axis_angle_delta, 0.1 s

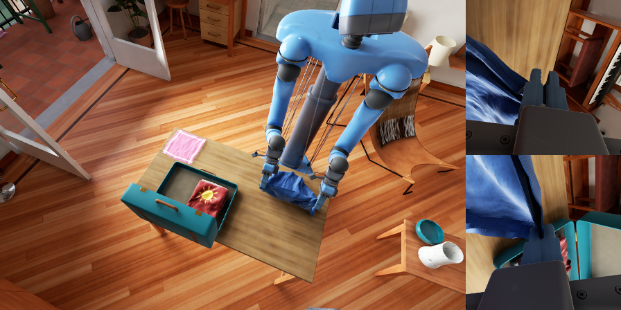R 557 -133 228, 64 4 -77, 77 0 64, 3. L 556 139 229, 65 -4 -76, 76 1 65, 8. Base. Camera 1093 -118 1310, -50 -17 -85, -39 92 4

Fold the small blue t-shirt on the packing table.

right position: 2.5 0.0 -1.9; rotation: 0.01 1.00 0.00 1.1; gripper: 0.6
left position: 2.5 0.0 -1.9; rotation: 0.15 0.99 0.00 1.6; gripper: 0.6
base: 0.0 0.0 0.0
